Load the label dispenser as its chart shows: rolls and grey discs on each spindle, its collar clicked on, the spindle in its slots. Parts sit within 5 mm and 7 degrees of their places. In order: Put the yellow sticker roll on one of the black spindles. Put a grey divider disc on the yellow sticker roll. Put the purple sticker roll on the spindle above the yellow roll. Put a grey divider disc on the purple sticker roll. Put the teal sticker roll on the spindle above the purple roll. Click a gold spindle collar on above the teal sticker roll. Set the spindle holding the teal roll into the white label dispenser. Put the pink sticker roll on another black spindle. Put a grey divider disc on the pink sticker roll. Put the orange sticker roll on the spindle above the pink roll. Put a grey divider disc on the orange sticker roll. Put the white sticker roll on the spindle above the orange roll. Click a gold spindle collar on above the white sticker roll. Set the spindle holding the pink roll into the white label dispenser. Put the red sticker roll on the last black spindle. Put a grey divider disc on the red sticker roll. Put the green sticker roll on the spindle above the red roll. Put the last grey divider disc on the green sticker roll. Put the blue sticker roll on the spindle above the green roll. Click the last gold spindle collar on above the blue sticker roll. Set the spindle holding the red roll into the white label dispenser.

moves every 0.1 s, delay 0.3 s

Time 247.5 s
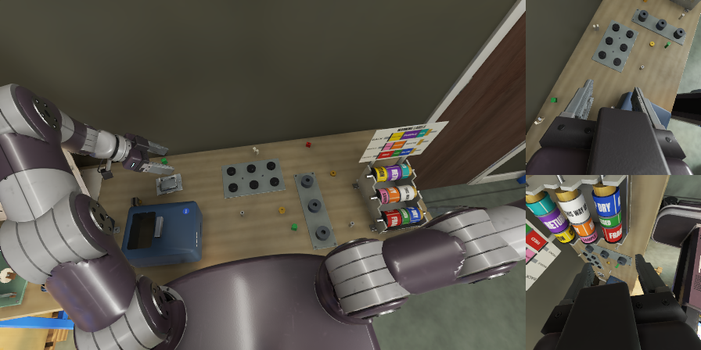C558 R623684322445574537517554418074e611589287 L422660360559576527541500409069e410562306

hold
hold
hold
hold
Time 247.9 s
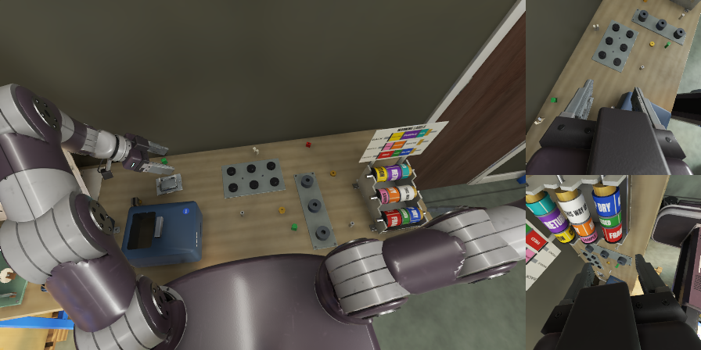C558 R623684322445574537517554418074e611589287 L422660360559576527541500409069e410562306

hold
hold
hold
hold
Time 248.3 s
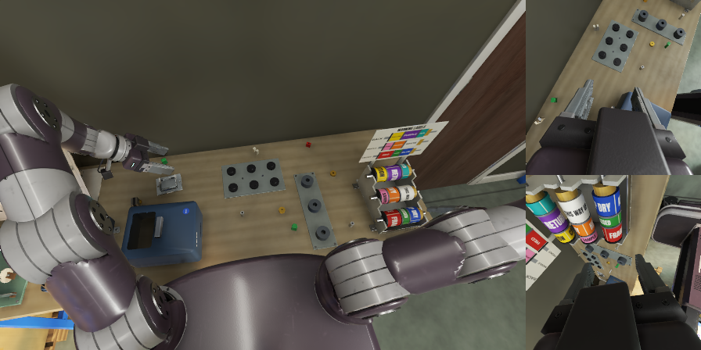C558 R623684322445574537517554418074e611589287 L422660360559576527541500409069e410562306

done
